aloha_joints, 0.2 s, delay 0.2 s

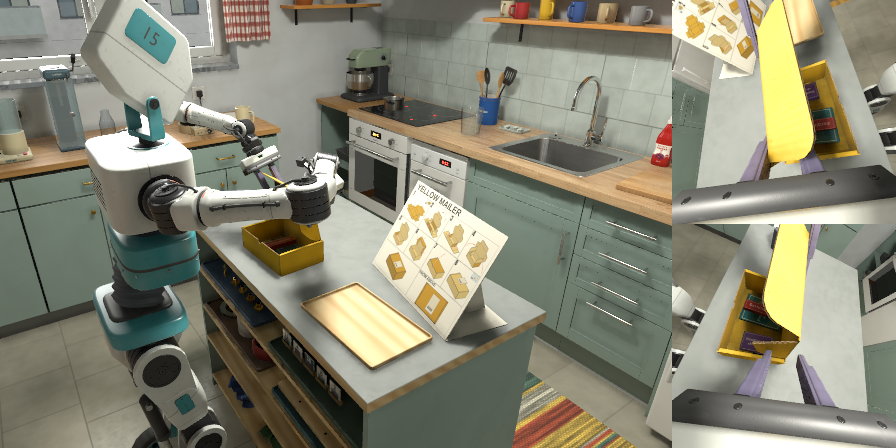R joints 102 47 -102 103 -72 54 -46, 503 -86 165, 17 51 -84, 97 6 23, 46. L joints 112 53 -114 111 -72 48 -40, 487 120 164, 23 -49 -84, -97 -4 -24, 35. Torso joints 397. Base. Camera -203 -1300 808, 49 76 -43, 84 -54 0
[1.962, 0.920, -1.989, 1.940, -1.257, 0.832, -0.700, 0.27, 1.780, 0.816, -1.773, 1.800, -1.252, 0.948, -0.804, 0.36, 0.397, 0.000, 0.000, 0.000]

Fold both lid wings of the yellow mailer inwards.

[1.958, 0.920, -1.992, 1.941, -1.263, 0.825, -0.697, 0.27, 1.791, 0.781, -1.793, 1.802, -1.261, 0.924, -0.769, 0.25, 0.399, 0.000, 0.000, 0.000]
